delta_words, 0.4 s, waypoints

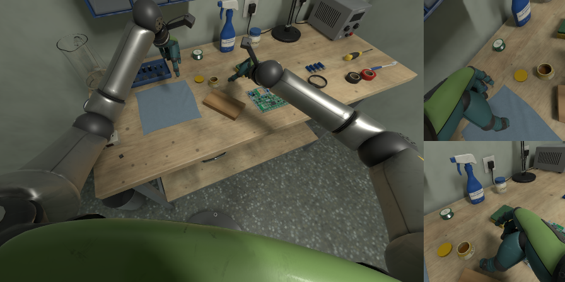R 98 430 560, -56 72 41, 54 -5 84, 52, tips 15 2 124, 15 94 126, 6 44 74, -10 40 66, -21 39 59. L -131 407 564, 11 99 -10, 5 -11 -99, 52, tips 15 -1 124, 15 -94 126, 6 -44 74, -10 -40 66, -22 -39 60. Camera 534, 0 87 49, 100 0 0

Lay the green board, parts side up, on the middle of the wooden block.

R right 41 down 9 near 1 tipnear 1 ccw 12 tipright 10 close 25t502518482i501483481m500500500r500500500l501500500 L left 57 down 3 near 88 tipaway 2 cw 17 tipleft 1 close 24t501483482i501516481m500500500r500500500l500500500
